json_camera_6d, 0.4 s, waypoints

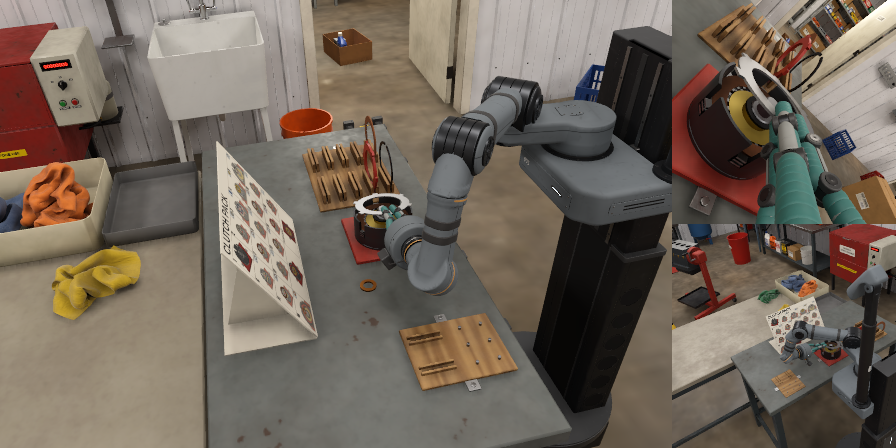R 123 -27 1277, -18 -39 90, -10 -90 -42, 7. Base. Camera 1753, -6 -80 -60
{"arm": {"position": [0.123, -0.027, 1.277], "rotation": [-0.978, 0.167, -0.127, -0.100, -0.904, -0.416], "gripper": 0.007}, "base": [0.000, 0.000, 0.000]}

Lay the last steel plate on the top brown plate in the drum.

{"arm": {"position": [0.126, -0.012, 1.289], "rotation": [-0.978, 0.165, -0.127, -0.100, -0.907, -0.409], "gripper": 0.000}, "base": [0.000, 0.000, 0.000]}
